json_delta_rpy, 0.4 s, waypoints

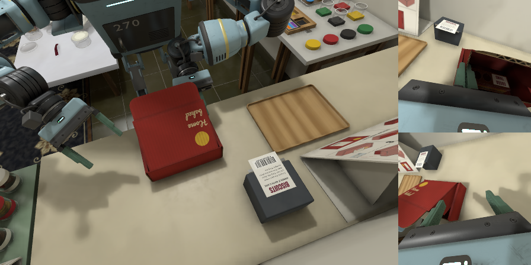R 594 -191 136, 57 48 -67, 43 -86 -26, 95. L 555 87 91, 93 2 -36, 3 -100 4, 2. Base. Camera 913 -13 568, -53 11 -84, 33 94 -8

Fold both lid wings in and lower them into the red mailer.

{"right": {"position": {"x": 39.3, "y": 49.3, "z": 7.1}, "rotation": {"roll": 4.3, "pitch": 9.4, "yaw": 13.3}, "grip": 0.89}, "left": {"position": {"x": 0.1, "y": 0.2, "z": 0.0}, "rotation": {"roll": -0.3, "pitch": -0.2, "yaw": 0.0}, "grip": 0.00}}
